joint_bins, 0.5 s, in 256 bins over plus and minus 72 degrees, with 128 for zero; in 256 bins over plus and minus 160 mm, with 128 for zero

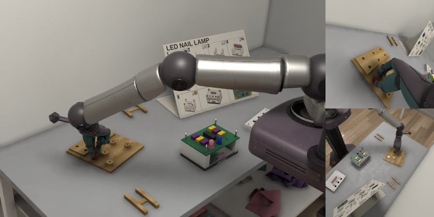R joints -43 91 -22 36 -16 60 107, 653 284 39, 0 0 -100, 55 -83 0, 7, tips 15 37 125, 25 58 126, 6 60 125, -10 40 59, -21 40 54. Torso joints 814. Base. Camera -356 961 891, 62 -61 -49, -69 -73 3

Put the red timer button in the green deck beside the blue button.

126 116 127 142 129 128 129 0 128 128 128 128 128 128 128 128 128 128 129 127 128 129 127 128 128 128 128
